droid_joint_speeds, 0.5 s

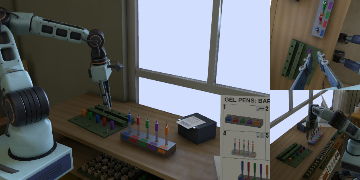R joints 107 -54 83 125 59 68 13, 423 7 145, 12 -6 -99, -89 -46 -8, 20. Torso joints 283. Camera -509 -759 644, 78 52 -34, 56 -83 -1

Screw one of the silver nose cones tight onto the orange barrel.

[0.28, -0.17, 0.37, -0.06, 0.18, 0.04, 0.23, 0.86, -0.001]
